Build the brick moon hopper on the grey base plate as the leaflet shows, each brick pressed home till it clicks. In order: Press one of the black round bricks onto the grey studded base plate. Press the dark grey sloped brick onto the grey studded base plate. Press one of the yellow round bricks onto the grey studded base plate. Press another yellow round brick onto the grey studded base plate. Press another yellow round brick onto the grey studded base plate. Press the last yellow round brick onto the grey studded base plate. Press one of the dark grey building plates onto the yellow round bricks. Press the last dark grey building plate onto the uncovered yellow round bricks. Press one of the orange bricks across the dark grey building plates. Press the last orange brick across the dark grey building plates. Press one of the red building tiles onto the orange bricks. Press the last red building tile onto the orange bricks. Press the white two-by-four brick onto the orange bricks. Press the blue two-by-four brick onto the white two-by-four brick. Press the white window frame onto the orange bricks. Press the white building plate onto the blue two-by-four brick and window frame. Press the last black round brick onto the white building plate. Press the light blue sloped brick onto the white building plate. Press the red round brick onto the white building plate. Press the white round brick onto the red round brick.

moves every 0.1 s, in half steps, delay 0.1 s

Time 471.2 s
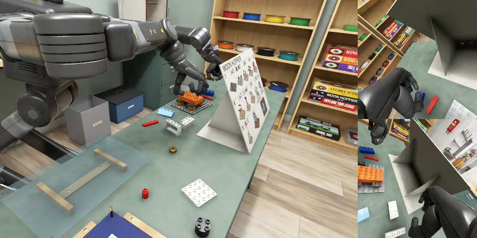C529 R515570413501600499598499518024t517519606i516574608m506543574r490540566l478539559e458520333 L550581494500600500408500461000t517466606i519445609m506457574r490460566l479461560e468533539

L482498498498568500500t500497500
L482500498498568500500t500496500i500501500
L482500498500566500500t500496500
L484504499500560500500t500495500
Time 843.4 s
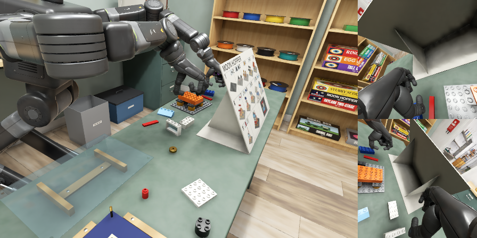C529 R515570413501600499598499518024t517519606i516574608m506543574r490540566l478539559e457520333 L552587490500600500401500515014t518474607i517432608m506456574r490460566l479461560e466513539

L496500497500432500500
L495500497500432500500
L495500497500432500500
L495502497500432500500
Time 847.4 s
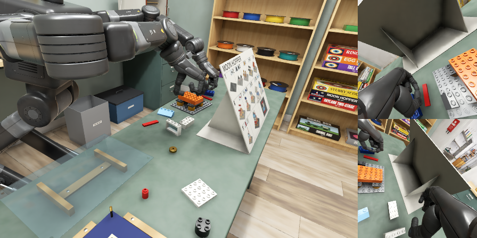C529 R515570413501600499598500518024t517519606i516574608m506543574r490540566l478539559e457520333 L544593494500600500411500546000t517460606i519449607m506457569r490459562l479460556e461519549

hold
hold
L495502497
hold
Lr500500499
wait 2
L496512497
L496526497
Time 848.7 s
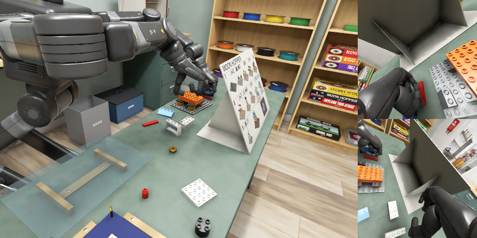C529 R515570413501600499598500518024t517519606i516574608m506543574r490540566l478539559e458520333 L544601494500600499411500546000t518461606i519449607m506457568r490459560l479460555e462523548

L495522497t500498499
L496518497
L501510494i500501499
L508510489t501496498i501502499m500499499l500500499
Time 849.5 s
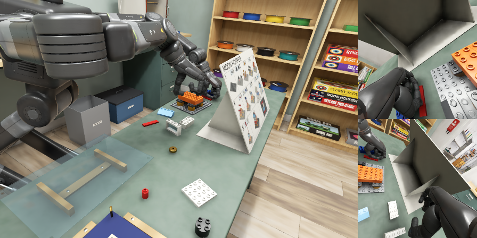C529 R515570413501600499598500518024t517519606i516574608m506543574r490540566l478539559e458520333 L550604491500600499411501546000t518461605i520450606m506456566r490458559l478459553e465527543

L505508493r500499499
L499506496
L495496497r500500499
L495484497
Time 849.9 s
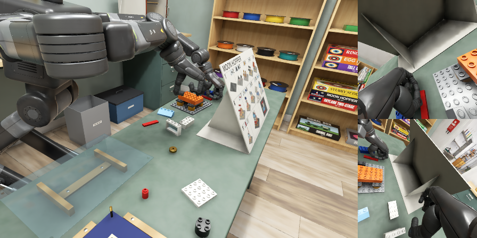C529 R515570413501600499598500518024t517519606i516574608m506543574r490540566l478539559e458520333 L552604490500600499411500546000t517461605i520450607m506456565r490458558l478459553e467527540

L495468497t501500500i499498500m500500502r500501501l501500501
L495456497t500507501i498489501m500500506r500502503l500500503
L495468497t500511501i498484500m500501509r500502507l500501503
Lt499512500i498486500l501503504
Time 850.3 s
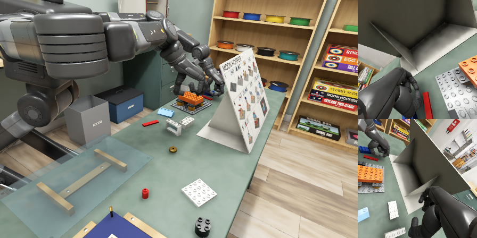C529 R515570413501600499598499518024t517519606i516574608m506543574r490540566l478539559e457520333 L552598490500600499411500546000t518464606i519443608m506456569r490459560l478459554e467525541

Lt500508500r500500504l501502503
Lt500503500r500500502l501501503
Lt500501500r500500502
L495496497r500500501
L495488497l500499501
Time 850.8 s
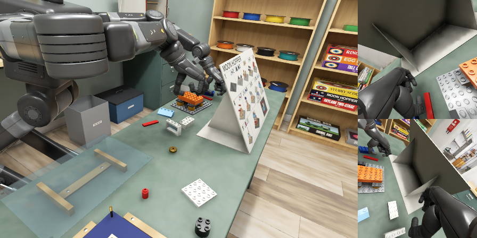C529 R515570413501600499598500518024t517519606i516574608m506543574r490540566l478539559e457520333 L552598490500600499411500546014t517474606i517433608m506457574r490460566l479462559e467524541

L496474497500496500500
L496456497500486500500e501480496
L495450497502472500500e500462492
L493460496502456500500e505460483
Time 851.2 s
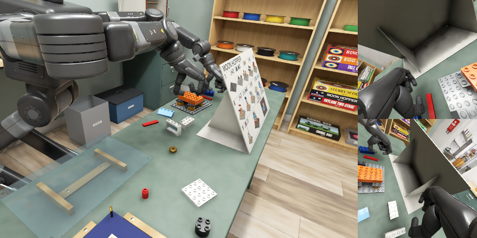C529 R515570413501600499598500518024t517519606i516574608m506543574r490540566l478539559e457520333 L552593490500600499410500543014t517474606i517432608m506457574r490460566l479461560e466521542

L495476497502444500500e509468475
L495490497500436500500e514478468
L495498497500432500500e520486459
L495502497500432500500
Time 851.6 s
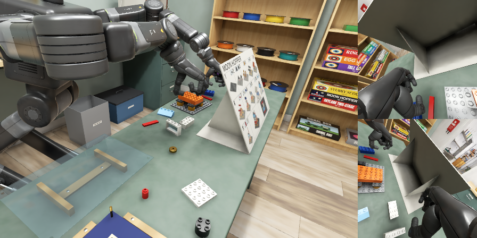C529 R515570413501600499598500518024t517519606i516574608m506543574r490540566l478539559e458520333 L551587490500600500400500509014t517474606i517432608m506457574r490460566l479461560e467512538

L496502497500432500500e526522460
L496500497500432500500
L494502499500432500500
L495502497502436500500
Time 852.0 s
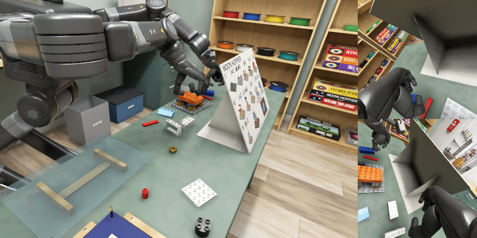C529 R515570413501600499598499518024t517519606i516574608m506543574r490540566l478539559e457520333 L551587490500600499407500462014t517474606i517432608m506457574r490460566l479461560e471512530

L495502497502446500500
L495502497502460500500
L496508499500474500500
L496518499
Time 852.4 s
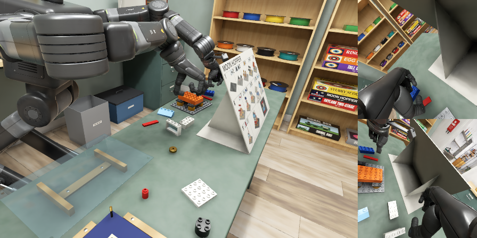C529 R515570413501600499598500518024t517519606i516574608m506543574r490540566l478539559e458520333 L551587490500600500428500430014t517474606i517432608m506457574r490460566l479461560e474513522

L496522499
L496516497
L496510497
Le504506493
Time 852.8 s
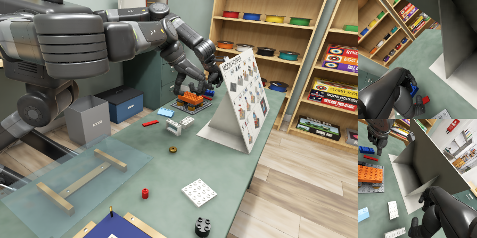C529 R515570413501600499598500518024t517519606i516574608m506543574r490540566l478539559e458520333 L551591490500600500432500427014t517474606i517432608m506457574r490460566l479461560e475516520

hold
hold
hold
hold
hold
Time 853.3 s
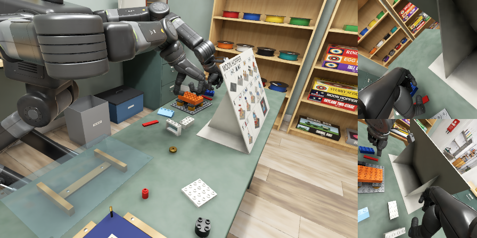C529 R515570413501600499598499518024t517519606i516574608m506543574r490540566l478539559e458520333 L551591490500600500432500427014t517474606i517432608m506457574r490460566l479461560e475515520

hold
L498492500t501495500i501505500
L498482500
L496464499500508500500t500496500i500505500
L492452498500520500500t500498500i500505500
L489456502500538500500i501505500
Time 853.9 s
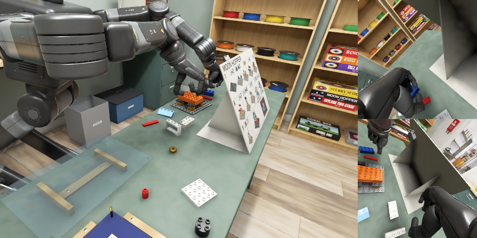C529 R515570413501600499598500518024t517519606i516574608m506543574r490540566l478539559e458520333 L551588490500600500431500428007t518469606i518437608m506457574r490460566l479461560e475513521

L487470504500552500500t500498500i501505500
L485486505500562500500t500497500i501505500e474494558
L485494505500566500500t500496500i500505500
L483498505500566498500t500496500i500505500
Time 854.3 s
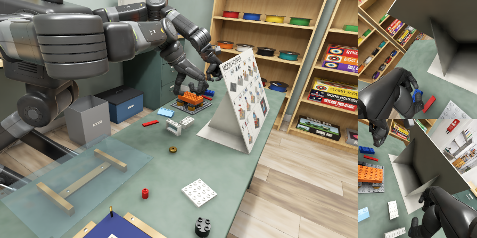C529 R515570413501600499598500518024t517519606i516574608m506543574r490540566l478539559e458520333 L549581491500600500411500454002t518467606i519443608m506457574r490460566l479461560e470509531

L483500505500566498500t500497500i500504500
L483502505500568500500t500497500
L485502505500568502500t500497500e478522540
L485502505500564500500t500496500e481526535
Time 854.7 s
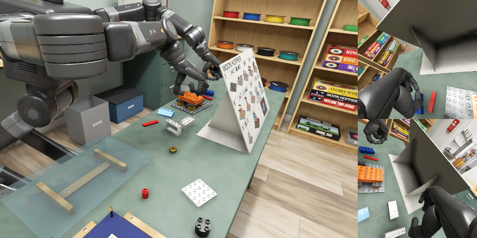C529 R515570413501600499598499518024t517519606i516574608m506543574r490540566l478539559e458520333 L546581492500600500400500499000t518463607i519448608m506457574r490460566l479461560e463511543

L487502504498560500500t500495500e484526527
L487514504498548500500t500499499i500502499e494538519
L492526500500534500500t500498498i501504498m500500499r500499498l500500499e500536508
L490550498502518500500m500500497r500500497l500500497e508540500
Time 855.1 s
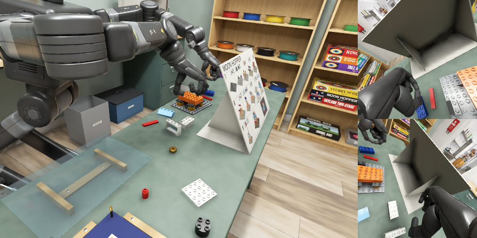C529 R515570413501600499598499518024t517519606i516574608m506543574r490540566l478539559e458520333 L544581494500600499408500539000t518460607i519448608m506457574r490460566l479461560e459514549

L495558497r500500497e511538494
L495550497m500500497r500500497l501500497e512532492
L496530497m500500498l500499498e507520493
L495514497m500499498r500499498
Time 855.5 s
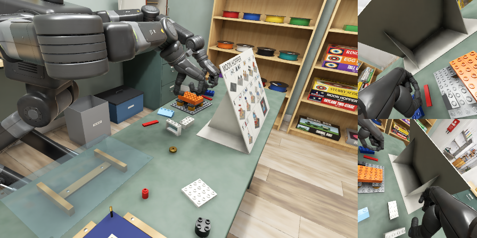C529 R515570413501600499598500518024t517519606i516574608m506543574r490540566l478539559e458520333 L544591494500600500411500546000t517460606i520449608m507457571r490460563l479461557e460519549

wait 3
Li500502499
Lt500498499
hold
hold
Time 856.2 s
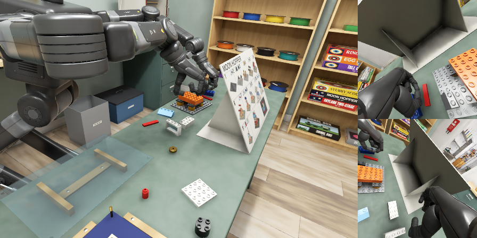C529 R515570413501600499598500518024t517519606i516574608m506543574r490540566l478539559e457520333 L544593494500600500411500546000t517460606i519449608m507456569r490459561l478460555e461520549

L496514497
L496528499t500499499
L496540499i500501499
L495542497
L495538495i501501499
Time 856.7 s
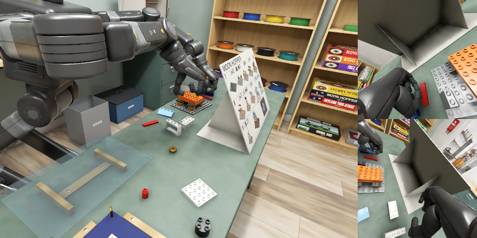C529 R515570413501600499598500518024t517519606i516574608m506543574r490540566l478539559e457520333 L544598494500600500411500546000t517461606i519449608m507456569r490459561l478460555e461522548

L495530497
L495522497
L495518497
L501512494
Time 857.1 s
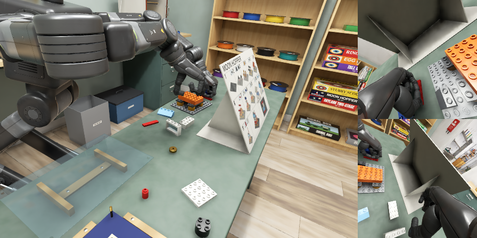C529 R515570413501600499598500518024t517519606i516574608m506543574r490540566l478539559e457520333 L544604494500600500411500546000t517461606i520449607m507456569r490459561l478460555e462525547

L508510491t501497499i500502500
L523510484t501496499i500502500m500500498r500499498l501500499
L533510480m500500497l501499498
L528510481t501495499i500502500m500500497r500499498
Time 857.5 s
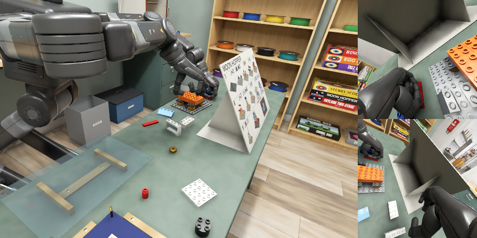C529 R515570413501600499598499518024t517519606i516574608m506543574r490540566l478539559e458520333 L547604493500600500411501546000t517461606i520450606m507456568r490459560l478460555e464527545

L519510485r500499498l500499498
Lm500500499
L497506495i500503499e506510489
L495496497e503504495
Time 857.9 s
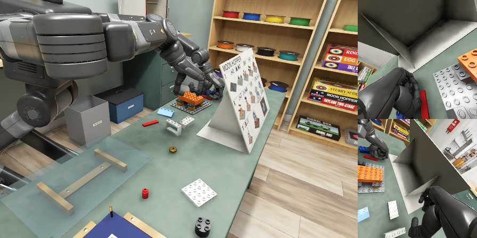C529 R515570413501600499598500518024t517519606i516574608m506543574r490540566l478539559e458520333 L552604490500600500411500546000t517461606i520450607m507456565r490457558l479459552e467529540

L495484497t501496499i500503499e503500496
L495468497t500500499i499498499m500500502r500501502l501501501e500496500
L495456497t500507500i498489500r500502504l500500503e498490502
L495470497t500512501i498484500m500501507r500502507l500501504
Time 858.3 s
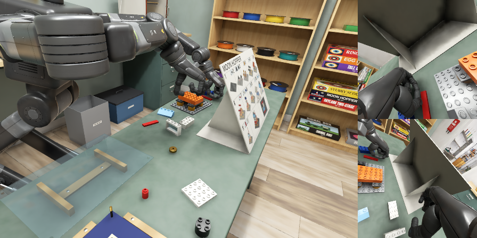C529 R515570413500600499598500518024t517519606i516574608m506543574r490540566l478539559e458520333 L552602490500600500411500546000t517460606i519449608m507456565r490458558l479459552e467526541

L495488497t500512501i498486501m500500505
Lm500499504r500500504
Lm500500503l500500502
hold
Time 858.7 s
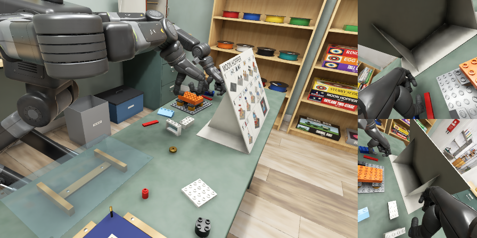C529 R515570413501600499598499517024t517519606i516574608m506543574r490540566l478539559e457520333 L552598490500600500411500546013t517473607i517433608m507456571r490460565l478460556e467524541

L495496497l500500502
L496490497
L496474497500496500500l500501501
L496456499500486500500l501501501
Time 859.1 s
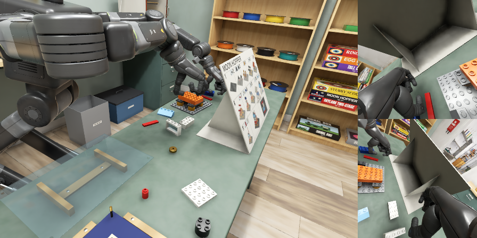C529 R515570413501600499598500518024t517519606i516574608m506543574r490540566l478539559e457520333 L552596490500600500411500546014t517474607i517432608m507457574r490459566l478460559e466524541

L495450497500472500500
L493460496500456500500e505462485
L493478495500444500500
L495490497502438500500
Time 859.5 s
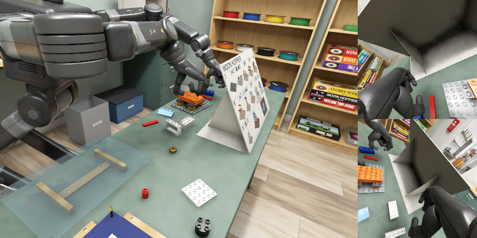C529 R515570413501600499598500518024t517519606i516574608m506543574r490540566l478539559e457520333 L552588490500600499403500525014t517474607i517432608m507457574r490459566l479461559e466517541

L496498497502434500500
L495502497500432500500
L495502497500432500500e524498452
L495500497500432500500
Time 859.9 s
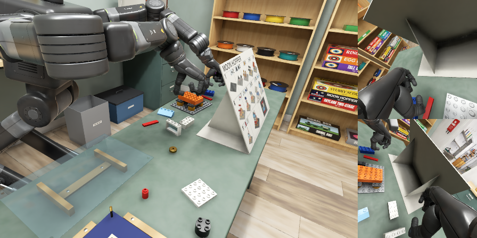C529 R515570413501600499598500518024t517519606i516574608m506543574r490540566l478539559e458520333 L551587490500600500402500480014t517474607i517432608m507457574r490459566l479461559e468512535

L496500497500432500500
L495502497500434500500
L495502497502444500500e523514445
L495502497502458500500
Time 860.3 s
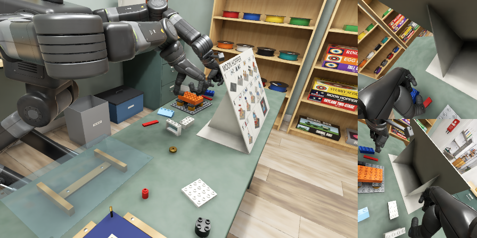C529 R515570413501600499598500518024t517519606i516574608m506543574r490540566l478539559e457520333 L551587490500600500421500438014t517474607i517432608m507457574r490459566l479461559e473511525

L496508497500474500500
L496516499
L496522499
L496518499
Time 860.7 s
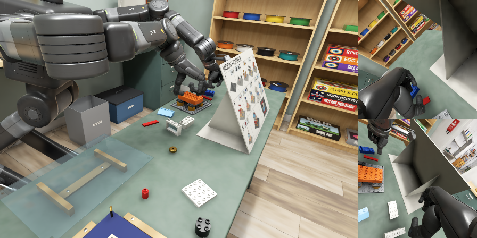C529 R515570413501600499598499518024t517519606i516574608m506543574r490540566l478539559e458520333 L551589490500600500432500427014t517474607i517432608m507457574r490459566l479461559e475513519

L498510498
hold
hold
hold
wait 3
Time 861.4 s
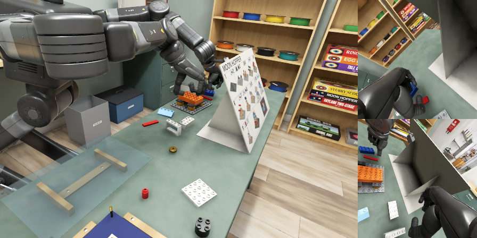C529 R515570413501600499598500518024t517519606i516574608m506543574r490540566l478539559e458520333 L551591490500600500432500427014t517474607i517432608m507457574r490459566l479461559e475514519

L496494499t500495500i501505500
L496484499
L494464499500508500500i500505500
L492452498500520500500i500505500
L489454502500536498500t500499500i500505500e482476537
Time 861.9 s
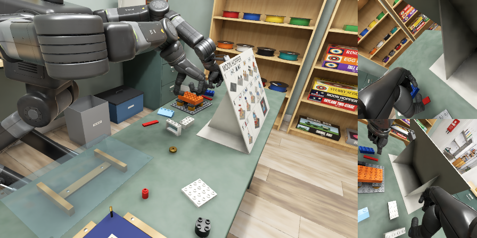C529 R515570413501600499598500518024t517519606i516574608m506543574r490540566l478539559e458520333 L551588490500600500431500428007t517469607i518437608m507457574r490459566l479461559e475512520

L487470504500550500500t500498500i501505500e476482550
L485486505500562500500t500497500i501505500e473498562
L485496505500566500500t500496500i501505500e473510564
L483500505500568500500i500505500e474516560
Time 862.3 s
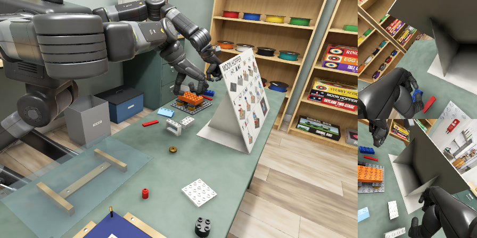C529 R515570413501600499598499518024t517519606i516574608m506543574r490540566l478539559e458520333 L549581491500600500411500454002t517467607i519443608m507457574r490459566l479461559e469507530

L483498505500568500500t500497499i500505499e473516556
L483500505500568500500t500497499e476522550
L483500505500566500500t500497500e477524544
L483502505500564500500t500496500e480530539
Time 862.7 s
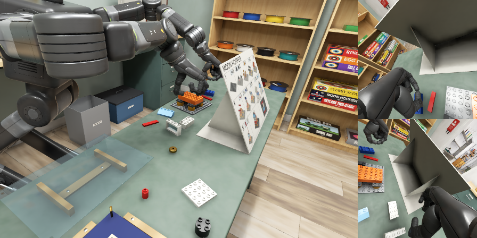C529 R515570413501600499598499518024t517519606i516574608m506543574r490540566l478539559e458520333 L546581492500600500400500499000t517463606i519449608m507457574r490459566l479461559e463508541

L485502503498562498500t500496500e483534533
L487516504500548500500t500495500
L489530502500534500500t501498498i501503498m500500499r500500499l500500499
L493546496500518500500m500500497r500500497l500500498
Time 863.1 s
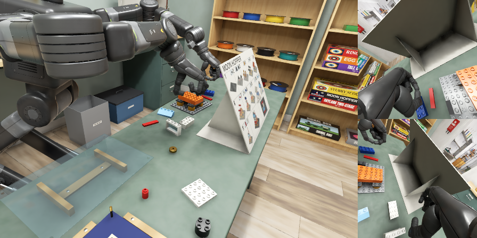C529 R515570413501600499598500518024t517519606i516574608m506543574r490540566l478539559e458520333 L544582494500600500408500539000t517460607i519448608m507457574r490459566l479461559e459513548

L492560498t501498498l500500497
L495550497t500498499m500500497r500500497
L495530497m500500497l500499498
L497512495r499499498
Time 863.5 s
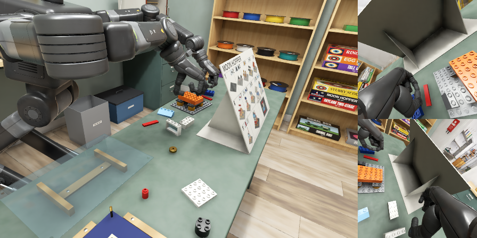C529 R515570413501600499598500518024t517519606i516574608m506543574r490540566l478539559e457520333 L543592494500600500411500546000t518460606i520449607m507457571r491460563l479461557e460519549

L495506497
Li500502499l500500499
hold
hold
hold
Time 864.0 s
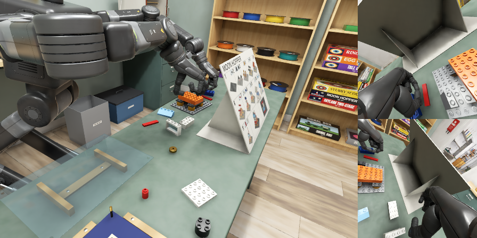C529 R515570413501600499598500518024t517519606i516574608m506543574r490540566l478539559e457520333 L543593494500600500411500546000t517460606i519449607m507457568r490459561l478460555e461519549

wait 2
L496514497
L498528498t500499499i500501499e510518490
L496540497
L496540497
L495538497
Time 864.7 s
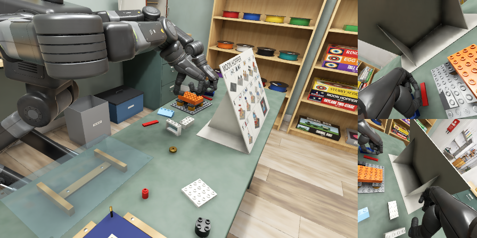C529 R515570413501600499598500518024t517519606i516574608m506543574r490540566l478539559e457520333 L544598494500600500411500546000t517461606i519449607m507457568r490459561l478460555e462521548

L495530497
L495522497
L496518497
L501510494
